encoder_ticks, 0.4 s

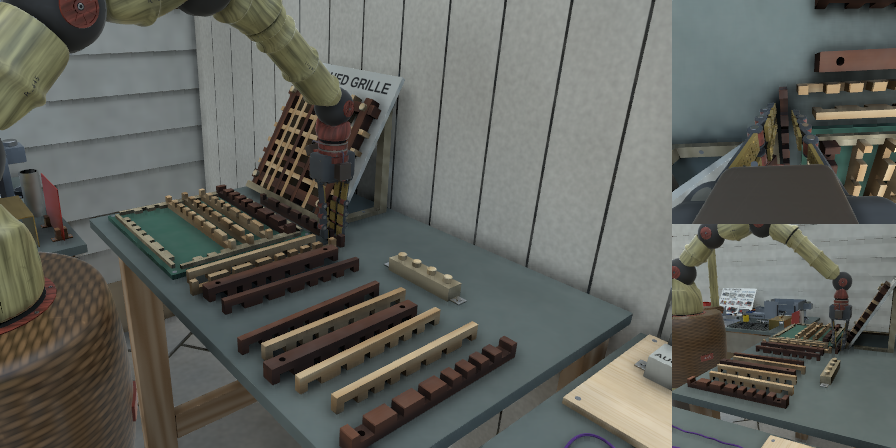R joints -36 46 24 61 0 49 104, 623 429 881, 0 0 -100, -93 -36 0, 24. Torso joints 274. Base. Camera 277 -703 1386, 28 88 -39, 96 -29 2
1641,2566,2323,2738,2051,2610,3234,24,274,0,0,2048

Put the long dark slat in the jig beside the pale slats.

1641,2566,2323,2739,2051,2610,3234,0,274,0,0,2048
